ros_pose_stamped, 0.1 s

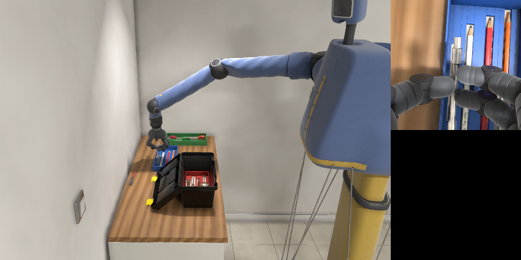R 969 -492 82, 5 -35 -93, -99 -12 0, 0, tips 0 -12 159, 15 10 161, -15 10 161. Base. Camera 475 1442 1061, 12 -91 -39, -99 -14 1
pose: {position: {x: 0.9685, y: -0.4917, z: 0.0818}, orientation: {x: 0.737, y: -0.651, z: 0.136, w: 0.119}}
gripper: {position: 0.0000}
thumb: {thumb_x: 0.0000, thumb_y: -0.0122, thumb_z: 0.1590}
index: {index_x: 0.0152, index_y: 0.0096, index_z: 0.1607}
middle: {middle_x: -0.0152, middle_y: 0.0096, middle_z: 0.1607}
base: {forward: 0.0000, left: 0.0000, turn_left: 0.000}

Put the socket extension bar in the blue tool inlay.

pose: {position: {x: 0.9687, y: -0.4905, z: 0.0723}, orientation: {x: 0.736, y: -0.652, z: 0.139, w: 0.118}}
thumb: {thumb_x: 0.0000, thumb_y: 0.0032, thumb_z: 0.1484}
index: {index_x: 0.0152, index_y: -0.0028, index_z: 0.1534}
middle: {middle_x: -0.0152, middle_y: -0.0029, middle_z: 0.1526}
base: {forward: 0.0000, left: 0.0001, turn_left: 0.000}
